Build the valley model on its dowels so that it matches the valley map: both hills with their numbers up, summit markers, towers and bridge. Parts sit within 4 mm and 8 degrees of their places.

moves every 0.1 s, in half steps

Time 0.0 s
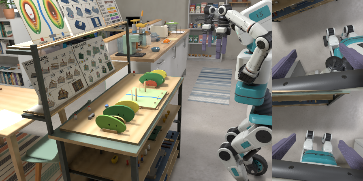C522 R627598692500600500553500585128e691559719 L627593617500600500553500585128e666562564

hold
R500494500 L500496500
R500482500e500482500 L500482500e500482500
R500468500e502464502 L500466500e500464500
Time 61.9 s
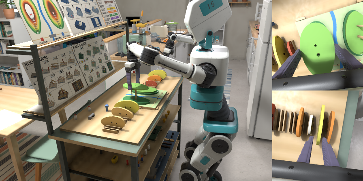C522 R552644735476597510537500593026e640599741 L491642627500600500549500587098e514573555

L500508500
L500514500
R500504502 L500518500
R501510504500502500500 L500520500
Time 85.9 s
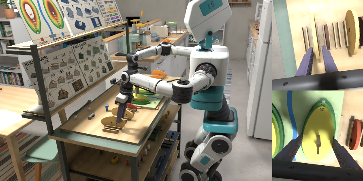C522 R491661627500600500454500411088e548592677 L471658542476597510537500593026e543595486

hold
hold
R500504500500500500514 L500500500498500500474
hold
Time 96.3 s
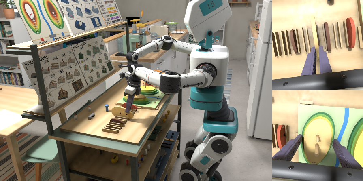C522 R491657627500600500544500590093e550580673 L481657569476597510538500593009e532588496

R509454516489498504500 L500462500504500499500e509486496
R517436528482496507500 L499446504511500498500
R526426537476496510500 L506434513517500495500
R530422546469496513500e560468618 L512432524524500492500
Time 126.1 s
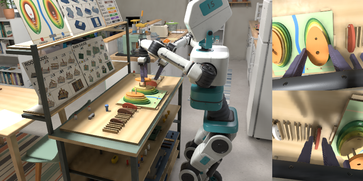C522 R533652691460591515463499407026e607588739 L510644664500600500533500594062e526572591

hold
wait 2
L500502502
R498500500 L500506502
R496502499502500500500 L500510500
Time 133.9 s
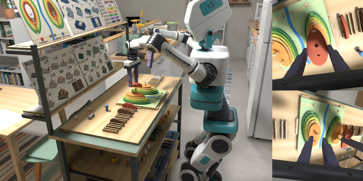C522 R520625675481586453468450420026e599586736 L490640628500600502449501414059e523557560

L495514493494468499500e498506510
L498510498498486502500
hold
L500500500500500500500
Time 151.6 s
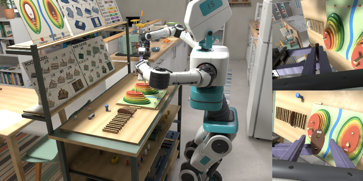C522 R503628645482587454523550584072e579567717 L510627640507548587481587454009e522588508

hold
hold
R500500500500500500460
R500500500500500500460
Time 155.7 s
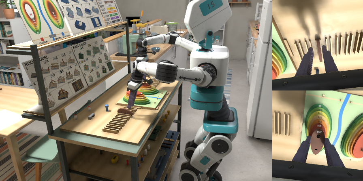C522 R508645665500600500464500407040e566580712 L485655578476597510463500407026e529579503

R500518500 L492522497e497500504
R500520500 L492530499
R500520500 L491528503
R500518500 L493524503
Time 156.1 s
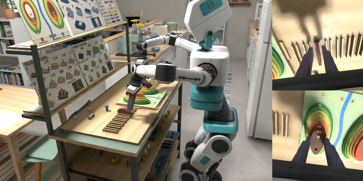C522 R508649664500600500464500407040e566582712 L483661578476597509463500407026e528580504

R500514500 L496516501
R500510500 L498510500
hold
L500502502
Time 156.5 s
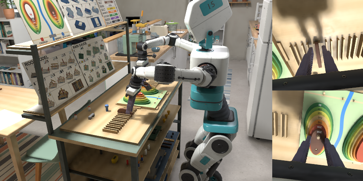C522 R508651664500600499464499407040e566583713 L483664578476597509463500407026e527581504

R500506500502500500514 L500502502500502500474
hold
L498500500500500500500
R500506500500500498500
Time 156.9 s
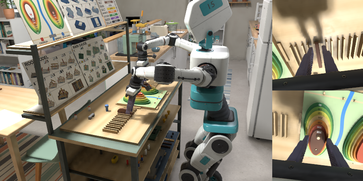C522 R508651664500600500464500407054e566583713 L483664578476597510462500407018e527581504

hold
hold
R500496500 L500498500
R500488498498500502500 L500492500
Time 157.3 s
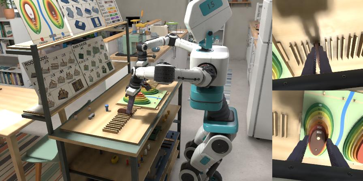C522 R508651664500600500464500407054e566583712 L482664578476597510462500407009e527581504

R499476496495500503500 L502482500
R498460489491500504500 L502466502504500499500
R496446479482502507500e516482511 L503452507511500498500
R493440468474502510500 L509444520519500493500
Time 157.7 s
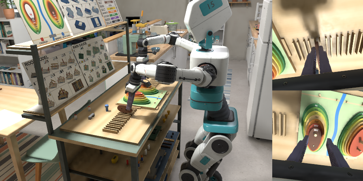C522 R507643662497600492464491407054e568580714 L483657579477596513462504407009e529580502

R493438462469500513518 L516442535526500490500
R493438462467500512500 L525452555532498490500
R493438460465502512500 L532462571534498490500e505502493
R493444462467502512500 L535468579535500488500e500502498
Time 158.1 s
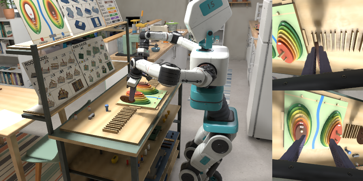C522 R506629653487594468465465413072e573581719 L488646590483592535464527411009e532581499

R493452468474500510500 L536468582535500488500e495506503
R494468479481500507500 L538470582535500486500e493510503
R496482487487500504500 L538468582535502486500e491510506
R499492494 L536468584535502486500e488512508
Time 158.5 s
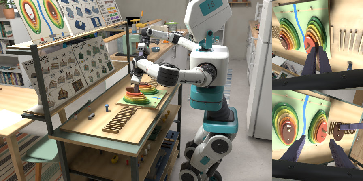C522 R505621648482587454467450419072e575582722 L496639609493581558468553421009e530582500

L536468584535500486500e486514512
L536468582535502484500e483514513
L538470582535502484500
L535472577533502486500
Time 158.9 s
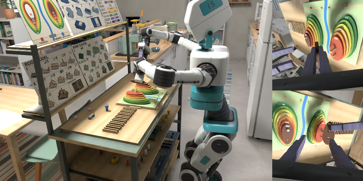C522 R504621648482587454468450420072e575582722 L504631627502564577475575439009e526585504

L532474569529502487500
L523480551522502490500
L514488533513502494500
L505494515507500497500
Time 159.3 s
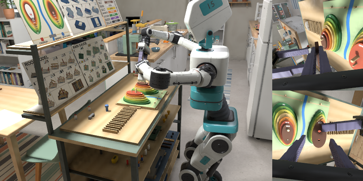C522 R504621648482587454468450420072e575582722 L510627639507550586480586452009e522588508

L501498504
hold
hold
R497508495499496504500
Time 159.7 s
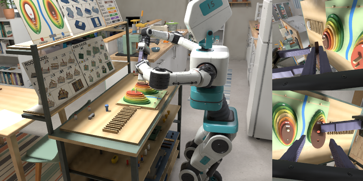C522 R504621648481587453468450420072e575582722 L510627640507549587481586453009e522588508

R494518489501492506500
R493526484501492506500
R493530482501494504500 L500500500
R494522487
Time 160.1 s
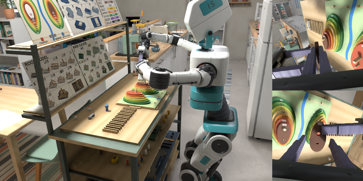C522 R503627644481586453474449418072e574585721 L510627640507549587481586453009e522588508

R497514493
hold
hold
R500500500500498500460
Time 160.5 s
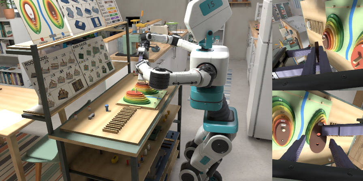C522 R503628644481586453474449418072e573586721 L510627640507549587481586453009e522588508

R500500500500498500460
R500500498500500500460
Re502490498
R500500500500500500460
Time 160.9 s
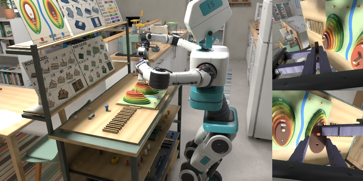C522 R503628643481586453475449417049e573585721 L510627640507549587481586453009e522588508

R500498500500500500490
R500500502500500500490 L500500500500500500517
R500500500500500500490
hold
hold
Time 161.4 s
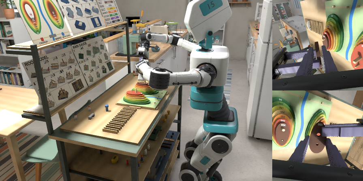C522 R503628643481586453475449418049e573585721 L510627640507549587481586453026e522588508

L500500498
L498494487
R498500500 L494488475498502500500
R495504495504502499500 L488486455492504501500
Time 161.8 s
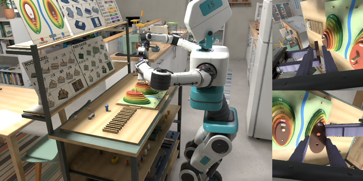C522 R503628644481586453475449418049e573585721 L509625637508550587481586453026e523589506

R492508488511502496500 L477486437486504501500
R483514479518502491500 L465490425477508502500
R477520469524504488500 L457496421469510501500e506478499
R472524464531506487500 L453502421465512500500e498472512
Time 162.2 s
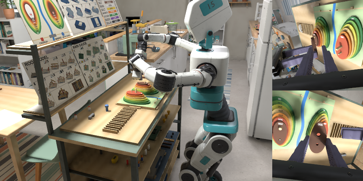C522 R499631639486593465470462412049e565581711 L502623621511563577477577440026e527587502

R468526464533508486500 L453504421465512502500e493474519
R468526462533506486500 L453506421465512502500e490474525
R470526462531506487500 L453504424465512502500
R475526469526506490500 L461504436469510501500
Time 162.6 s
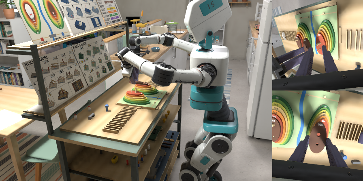C522 R492637631497599489463489408049e553578685 L492624604517580557470559425026e525582506

R482526478519504495500 L472504452478508500500
R490520488511502498500 L483502472486504501500
R495512495504500499500 L492502490
R498506498
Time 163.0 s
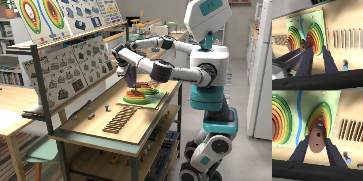C522 R490641627500600499461499408049e550580673 L488624597519586547468551420026e524580509

L498500500
L500500500
hold
hold
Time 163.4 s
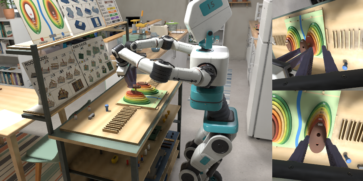C522 R490641627500600499461499408049e550580672 L488625596519586547468550420026e524580509

R500502500
R502504500502502500500
R502510500
R500516500
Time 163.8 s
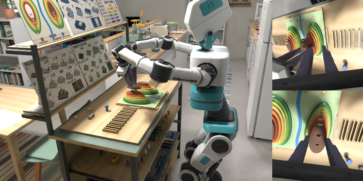C522 R490643627499600500460500408049e550580673 L488625596519586547468550420026e524580509

R500520500
R500520500
R500526500
R500530500e497510504
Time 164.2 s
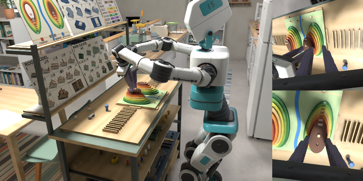C522 R490649627500600500460500408049e549583674 L488625596519586547468550420026e524580509

R500524500e498506502
R500516500500500500515e498504500
hold
hold
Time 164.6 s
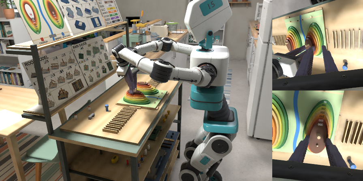C522 R490651627499600500460500408049e549584674 L488625597519586547468550420026e524580509

hold
hold
hold
R500498500
R500488500
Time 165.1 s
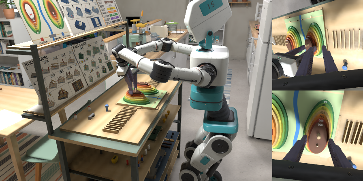C522 R490651627500600500460500408064e549584674 L488625596519586547468550420026e524580509

R502474502 L500500502
R508460514 L504498513
R517452529502498502500 L511498528
R529458552503500505500 L519496554
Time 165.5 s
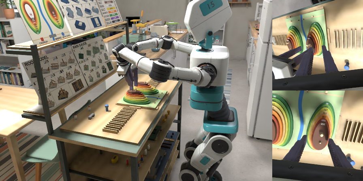C522 R492643630499600501461500408064e551579678 L489624600519586547468550420026e523579511

R540466572503500505500e535464586 L523494575498500500540
R546474583501500504500e546468596 L528494590
R551482588501500504500e552478597 L531492597
R553486591503500505500e555488591 L531492599
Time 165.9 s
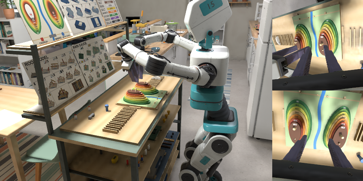C522 R502637648493600502461500408064e560573698 L495623619519587546468549419047e518575523

R550488592503500505500e560492586 L531492597
R550494592502498502500e565498581 L528494584
R553498591502498502500e568504575 L522494569
R553498591503500505500e573508570 L515496543
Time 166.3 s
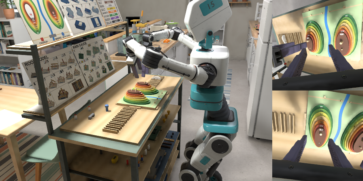C522 R513636668489599504462499408064e575572717 L501622638519587545468549419066e516571538

R550498592503500505500e576512564 L506498521
R551500590504500503500e579516559 L501498508
R551502590503500505500e582520553
R551510588503500505500e585528550
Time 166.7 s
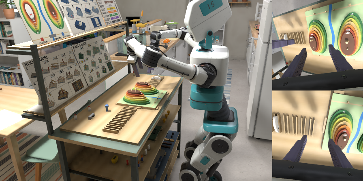C522 R524635689484599506462499408064e594576731 L502621641519587546468550420066e516571540

R551520588503500505500e584534541
R548530586504500503500
R546538583503500505460
R546546581503500505500
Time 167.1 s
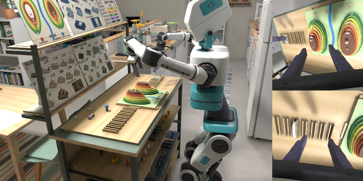C522 R535642708480598507462499407064e614585740 L502621641519587546468550420066e515571540

R545548579503500505500
R538546572503500505500
R533544563504500503500
R522536545504500503500
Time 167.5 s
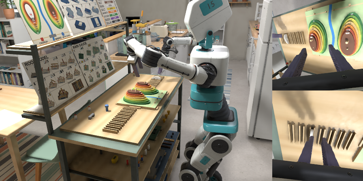C522 R544652724477597509462500407024e631596742 L502621641519587546468550420066e515571540

R512526526
R502514511
R500506502 L500500500
R500502500
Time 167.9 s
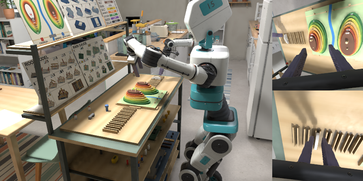C522 R546656728476597510462500407024e634598742 L502621641519587546468550420066e515571540

hold
hold
R496510501
R493522503
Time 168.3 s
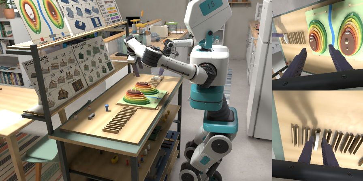C522 R545658728476597510462500407024e634598742 L502621641519587546468550420066e515571540

R491532503498500500500
R491538503
R493530503
R496516501
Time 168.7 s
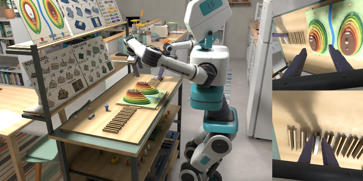C522 R544665729477597509462500407024e632598742 L502621641519587546468550420066e515571540

R498506502
hold
hold
R500500500500500502476
hold
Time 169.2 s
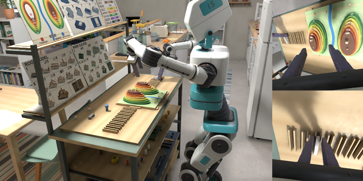C522 R543665729476597509462499407024e632599742 L502621641519587546468550420066e515571540

hold
hold
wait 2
R500498498
R500492498
